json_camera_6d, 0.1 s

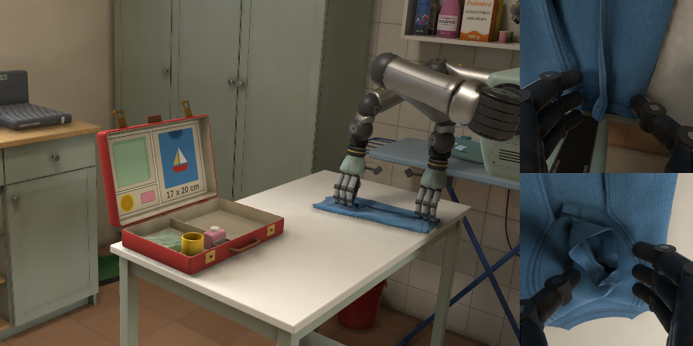R 289 85 1984, -15 97 19, -51 9 -85, 50, tips 0 -35 145, 23 33 147, 0 33 146, -23 33 147. L 531 127 1901, -11 97 22, 52 -14 85, 45, tips 0 32 145, 23 -30 146, 0 -30 147, -23 -31 147. Base. Camera 662, 6 -96 -28
{"right": {"position": [0.289, 0.085, 1.984], "rotation": [0.846, 0.224, -0.484, -0.512, 0.086, -0.855], "gripper": 0.050, "thumb": [0.000, -0.035, 0.145], "index": [0.023, 0.033, 0.147], "middle": [0.000, 0.033, 0.146], "ring": [-0.023, 0.033, 0.147]}, "left": {"position": [0.531, 0.127, 1.901], "rotation": [-0.850, -0.205, 0.486, 0.516, -0.135, 0.846], "gripper": 0.045, "thumb": [0.000, 0.032, 0.145], "index": [0.023, -0.030, 0.146], "middle": [0.000, -0.030, 0.147], "ring": [-0.023, -0.031, 0.147]}, "base": [0.000, 0.000, 0.000]}

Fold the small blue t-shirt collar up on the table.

{"right": {"position": [0.278, 0.089, 1.969], "rotation": [0.846, 0.223, -0.484, -0.510, 0.078, -0.857], "gripper": 0.050, "thumb": [0.000, -0.035, 0.145], "index": [0.023, 0.033, 0.147], "middle": [0.000, 0.033, 0.146], "ring": [-0.023, 0.033, 0.147]}, "left": {"position": [0.525, 0.131, 1.895], "rotation": [-0.849, -0.212, 0.484, 0.511, -0.093, 0.854], "gripper": 0.045, "thumb": [0.000, 0.033, 0.145], "index": [0.023, -0.031, 0.146], "middle": [0.000, -0.031, 0.147], "ring": [-0.023, -0.031, 0.147]}, "base": [0.000, 0.000, 0.000]}
